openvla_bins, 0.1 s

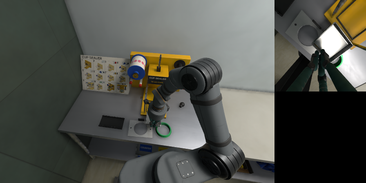R 102 216 792, -3 68 74, 14 -73 67, 8. Base. Head -15 47. Camera 800, 0 -68 -73

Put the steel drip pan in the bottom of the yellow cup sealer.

128 127 129 128 128 128 0 128 128 128 128 128
